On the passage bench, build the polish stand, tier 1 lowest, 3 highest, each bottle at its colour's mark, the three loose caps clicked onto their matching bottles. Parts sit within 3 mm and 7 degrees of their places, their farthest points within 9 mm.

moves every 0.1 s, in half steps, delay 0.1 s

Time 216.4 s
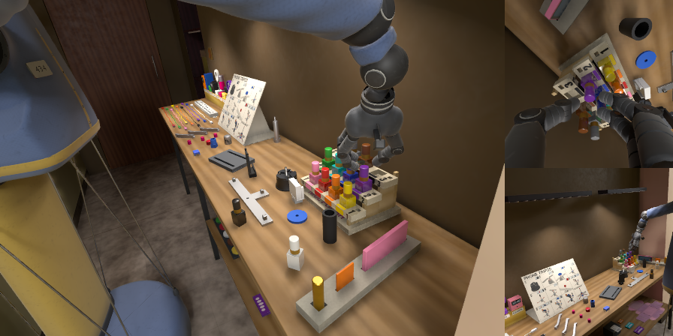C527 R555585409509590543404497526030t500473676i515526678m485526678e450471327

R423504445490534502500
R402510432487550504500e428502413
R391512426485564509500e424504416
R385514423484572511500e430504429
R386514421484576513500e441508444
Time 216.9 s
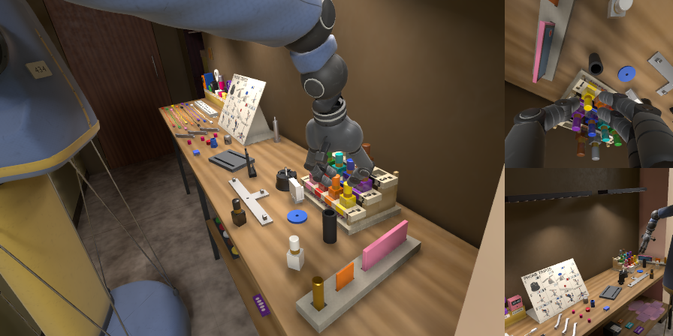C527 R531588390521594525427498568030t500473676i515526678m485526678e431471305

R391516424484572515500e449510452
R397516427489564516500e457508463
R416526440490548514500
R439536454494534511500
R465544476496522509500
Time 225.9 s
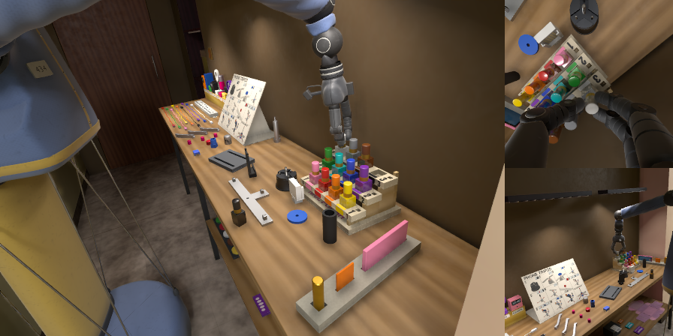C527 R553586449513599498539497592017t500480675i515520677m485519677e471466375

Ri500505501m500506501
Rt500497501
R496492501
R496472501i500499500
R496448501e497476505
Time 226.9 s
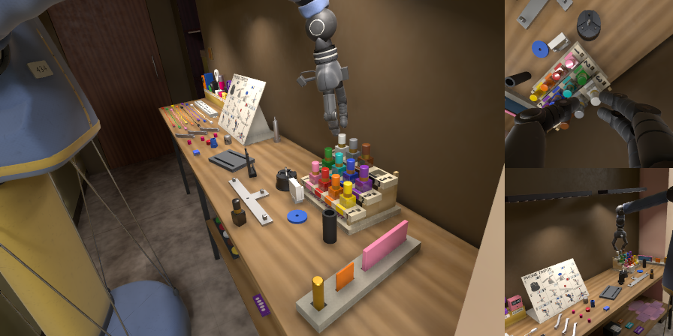C527 R545575446513599498537497593031t500473677i515526678m485527678e466458365

R382522454501484508500e468502414
R373522452499482508500
R371522452499482508500
R373522452499480508500e463514419
R373524452500480510500e462512424
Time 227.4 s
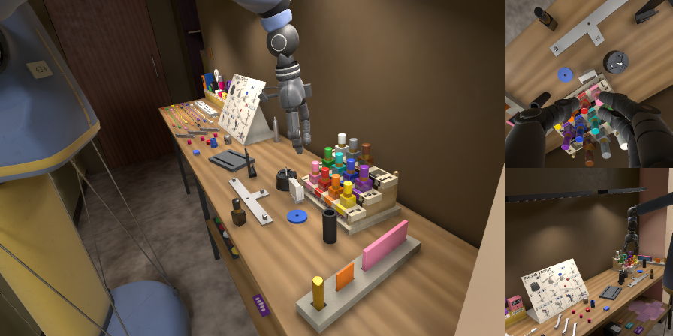C527 R511581432509600500521498598031t500473677i515526678m485527678e457459342

R373522452500480510500e461514428
R375524449500480510500e459518430
R378524453499482508500e457516430
R386528455499486508500e460520438
R410544465499488506500
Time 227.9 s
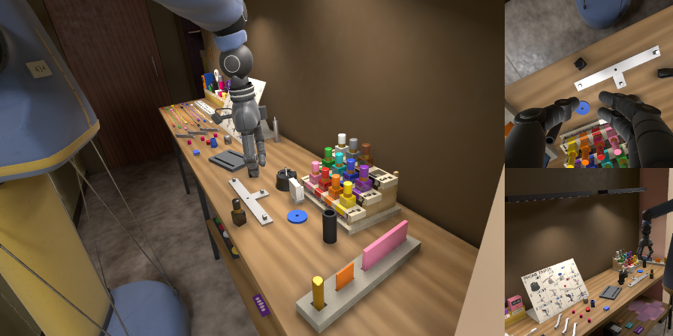C527 R480588419503600501505499600031t500473677i515526678m485527678e446462324

R439558476499492506500
R468558492499494504500
R489542498
R496522501
hold
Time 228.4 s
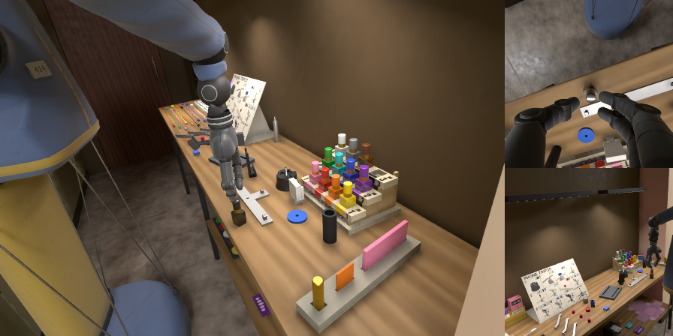C527 R473600415500600500501500600031t500473677i515526678m485527678e445470321

hold
hold
R500510502
R500522502e505512505
R500534502
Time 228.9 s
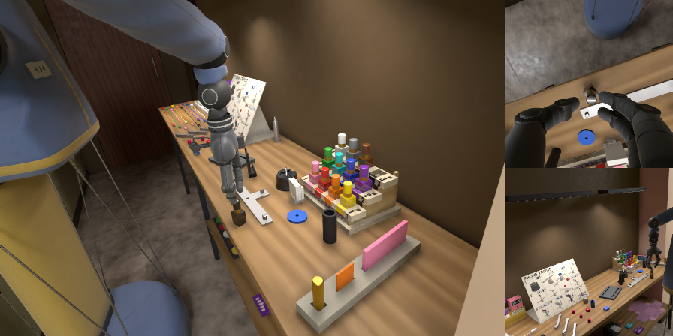C527 R472602415500600500501500600031t500473677i515526678m485527678e446471322

R500534502t500504500i500496500m500497500
R498528502t500512500i500489500m500489500
R496518503i500489500m500489500
R496508503t500505500i500495500m500490500
Rt500501500i500499500m500495500
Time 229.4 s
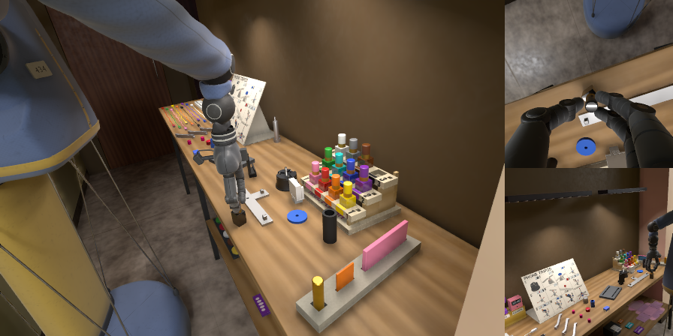C527 R473609416500600500501500600012t500483677i515517678m485518678e447475323

R498500500498500500500t500509497i500494498m500495498
Rt500518492i500487495m500489495
Rt500522489i500484493m500485493
R498498500t500519491i500485494m500486494
Ri500485494m500486494
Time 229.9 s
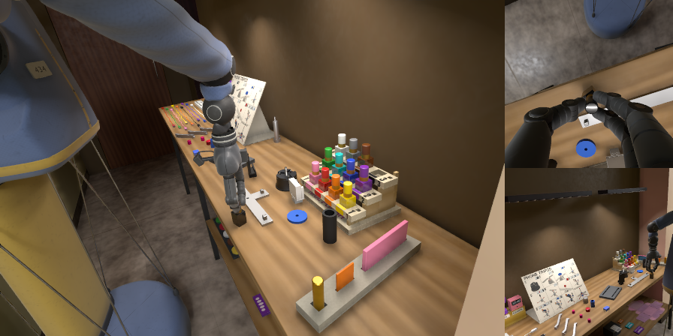C527 R473610416500600500501500600008t500485676i515516677m485516677e448475323

Rt500517493i500486495m500487495
R498496502
R498486502
R498472502
R498450502500506500500e488474488
R498430502500512500500t500516493i500487495m500488495e483462485
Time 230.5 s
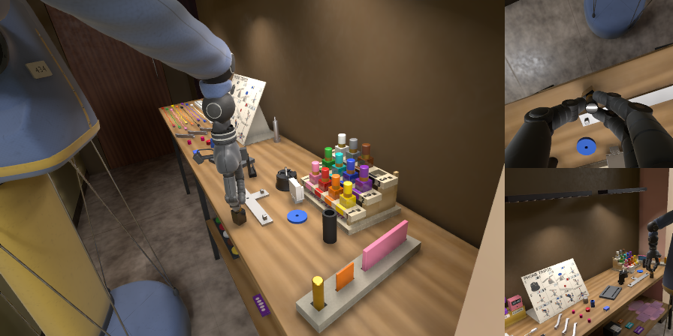C527 R473606415500600500501500600008t500485676i515516678m485516677e447472322

R503404504500524500500t500517492i500486495m500487495e479452485
R509384503500534500500e475446484
R531378503500546500500e478444492
R558386504500554500500e489450504
R588412504500560502500e500440524
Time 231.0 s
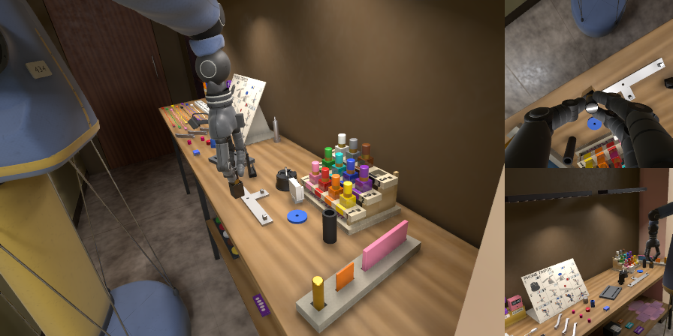C527 R477580415500600501530499595008t500485676i515516678m485516678e442458320

R612436502500564500500e513448540
R626462502500568500500e524474544
R628482501500570498500e534502545
R630494501500572498500e542516551
R632496501499572496500e545520557
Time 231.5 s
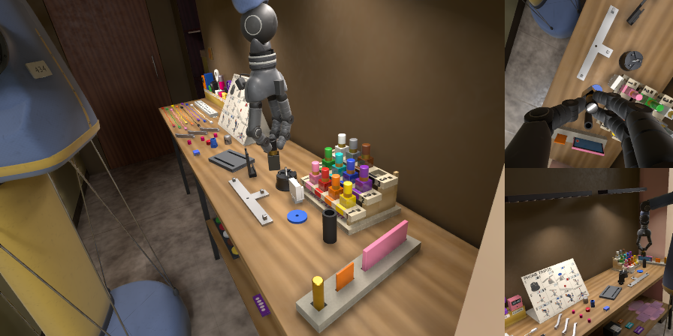C527 R508569416499600501578500562008t500485676i515516678m485516678e448451332

R632498501499570496500e545524561
R631496503499568494500e547526567
R631498503499564496500e548526577
R633498503499560496500
R626498502499554494500
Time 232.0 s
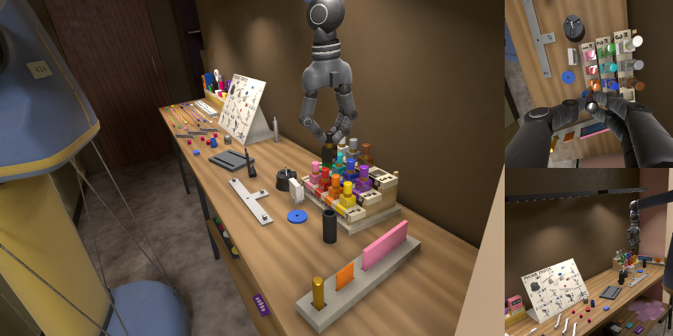C527 R542569416500600501600500506008t500485676i515516678m485516678e460456351

R614504502497544494500
R588522503497534496500e537540583
R557542502497524496500e530544564
R528546499499514496500e520542535
R508540501499508496500
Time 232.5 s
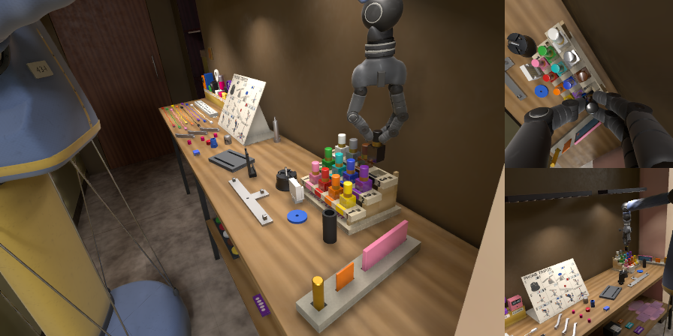C527 R566575416501600500596499473008t500485676i515516678m485516678e469465369

R500522500
R496508501
hold
hold
hold
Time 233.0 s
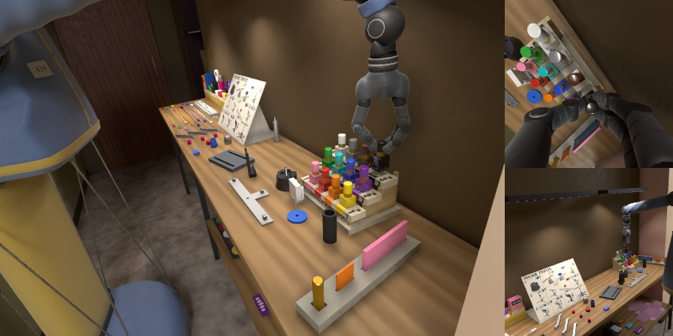C527 R567579416502600500595498470008t500485676i515516678m485516678e469467368

hold
R496504503502502502500
R495510505502504502500
R495510505502502502500
R496506503
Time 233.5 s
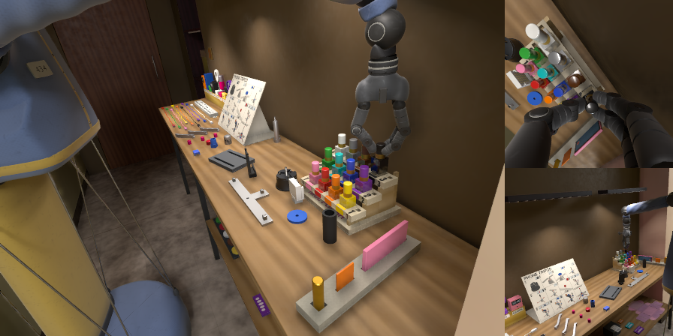C527 R567582417501600501595499469008t500485676i515516678m485516678e469469368

R498510500
R496516501
R496518503
R496516503
R496510501
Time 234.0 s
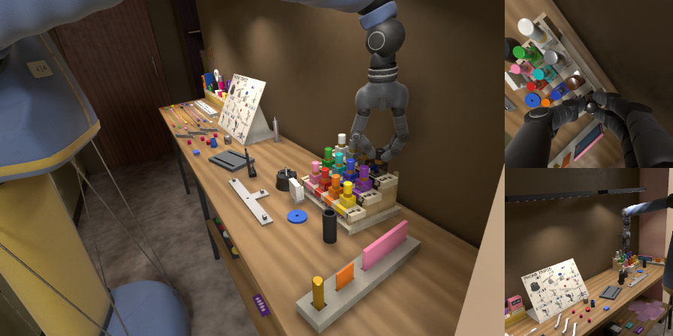C527 R567586417501600502595500469008t500485676i515516678m485516677e470471368

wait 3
Rt500508497i500492498m500493498
Rt500500501i500499500m500499500
Rt500499500i500501500m500501500
Rt500498500i500503500m500503500
Rt500497500i500504500m500504500
Rt500491500i500509500m500509500
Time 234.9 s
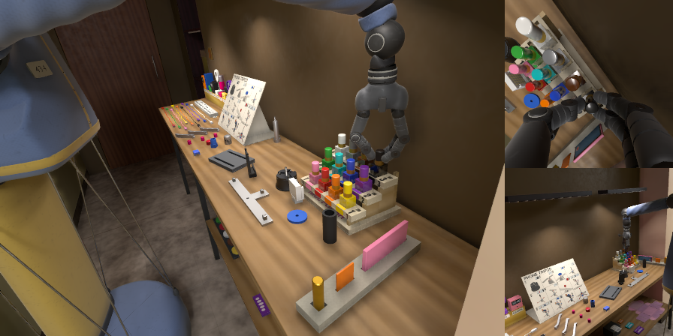C527 R567586417501600502595499469014t500482676i515518678m485519678e470472368

Rt500490500i500510500m500510500
Rt500493500i500506500m500505500
Ri500502500
hold
R498482502
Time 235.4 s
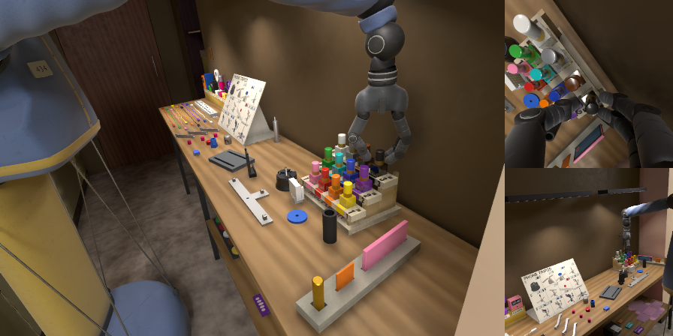C527 R566587416501600502595499469031t500473677i515527678m485527678e470472368

R498460502
R492434499t500491500i500508500m500509500
R481418495t500482500i500517500m500517500e491458494
R459422487t500480500i500520500m500520500e483454471
R433442477498500502500e470450448
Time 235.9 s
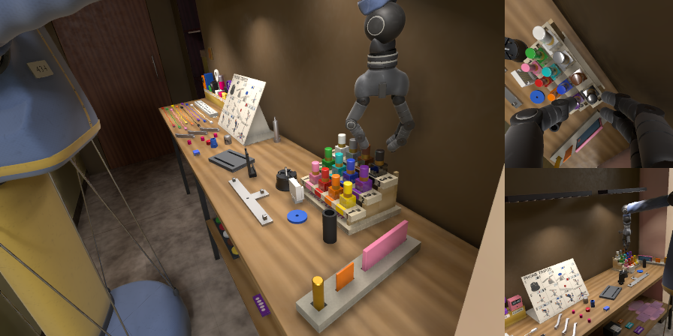C527 R565573415502600502595499469055t500460677i515537678m485538678e466462363

R412470465e463456431
R406488462e460472422
R415498467498502502500e465490431
R437498479
R464498490
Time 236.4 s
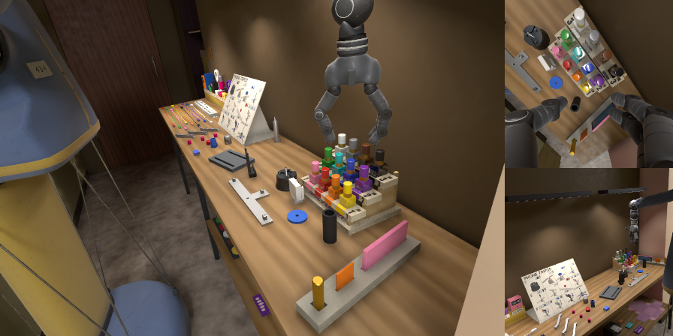C527 R544567407502600500595498469074t500451677i515548678m485548678e456454344

R484500499
hold
hold
hold
R496496501
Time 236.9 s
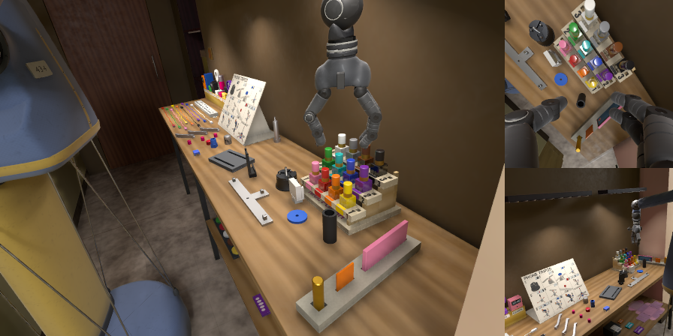C527 R541568406501600500595499468074t500451677i515548678m485548678e456454342

hold
hold
hold
hold
hold
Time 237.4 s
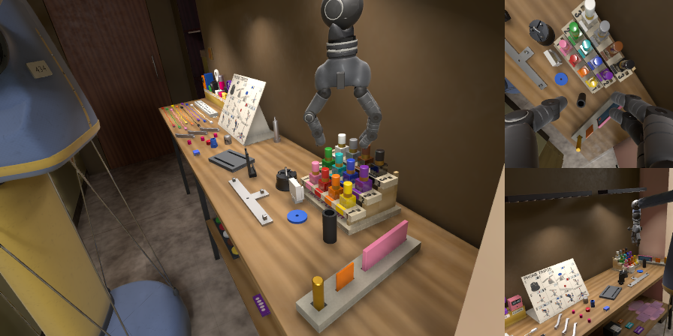C527 R541568406501600500595499468074t500451677i515548678m485548678e456454342

hold
hold
hold
hold
hold
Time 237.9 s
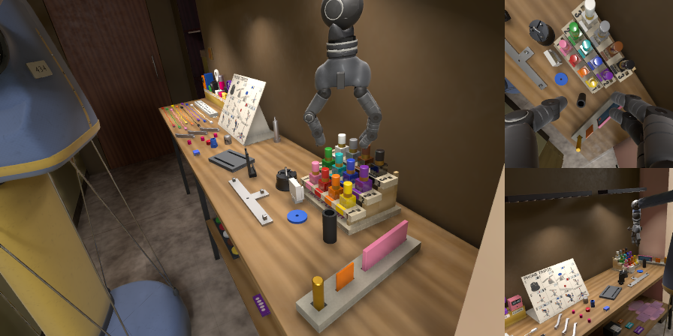C527 R541568406501600500595499468074t500451677i515548678m485548678e456454342

done
